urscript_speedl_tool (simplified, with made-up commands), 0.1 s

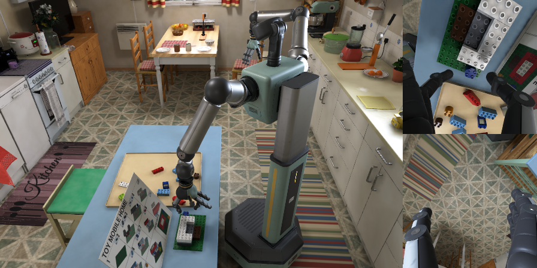R 345 716 1994, 0 100 0, -76 0 -65, 126, tips 0 -75 145, 23 74 147, 0 74 147, -23 74 147. L -92 1011 896, -1 100 -1, -97 -1 -25, 55, tips 0 37 145, 23 -98 133, 0 -36 146, -23 -103 129. Base. Camera 1112, -2 56 83, 100 3 0

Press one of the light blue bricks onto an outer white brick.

right: speedl(in_tool([0.000, 0.000, 0.000, 0.00, 0.00, 0.00]), a=5)
right: rq_move(0)
right: set_thumb([0.000, 0.000, 0.000])
right: set_index([0.000, 0.000, 0.000])
right: set_middle([0.000, 0.000, 0.000])
right: set_ring([0.000, 0.000, 0.000])
left: speedl(in_tool([-0.232, -0.047, -0.024, 0.05, -0.05, -0.01]), a=5)
left: rq_move(135)
left: set_thumb([0.000, 0.000, 0.000])
left: set_index([0.000, -0.023, -0.014])
left: set_middle([0.000, 0.000, 0.000])
left: set_ring([0.000, 0.000, 0.000])
set_base([0.000, 0.000, 0.00])
